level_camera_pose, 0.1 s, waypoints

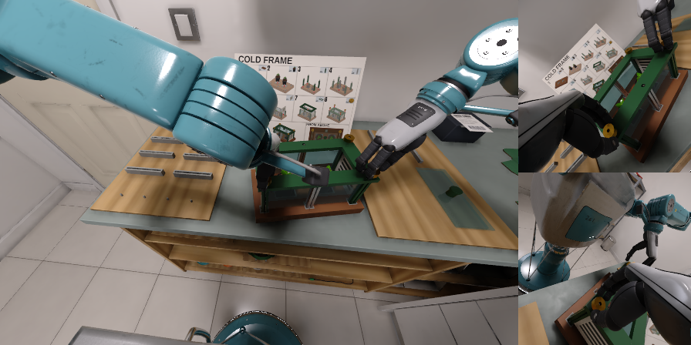R 251 274 251, 0 100 0, -94 0 -33, 27, tips 15 26 124, 24 68 125, 6 69 125. L 13 275 226, 1 100 -1, -22 -1 -98, 27, tips 16 -27 124, 24 -68 125, 6 -69 125. Base. Head 6 49. Camera 1254, 0 75 66, 100 0 0
R563568313500600500406500467027t500500500i500500500m500500500 L503569306501600499478499402027t500500500i500500500m500500500 B500500500 E500500

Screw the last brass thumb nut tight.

R562569313500600500428500431022t500501500i500496500m500496500 L503569307500600499521499402021t500498500i500504500m501503500 E500499
